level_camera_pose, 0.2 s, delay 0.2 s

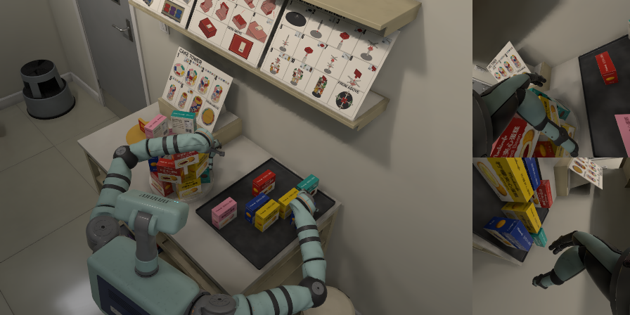R 307 1214 1014, 65 72 25, -36 0 93, 60, tips 13 3 105, 17 75 106, 3 76 106. L -76 1138 1181, 4 100 -2, -24 -1 -97, 81, tips 13 27 93, 18 -105 94, 4 -106 95. Base. Camera 1417, 1 69 72, 100 -1 0
R577803504565572525464500593060t500500500i500500500m500500500 L481784545504600498476499403081t500500500i500500500m500500500 B500500500

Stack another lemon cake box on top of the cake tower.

R567813523559569542442500582061 L507806534502600498443500418081t500500501m500501500
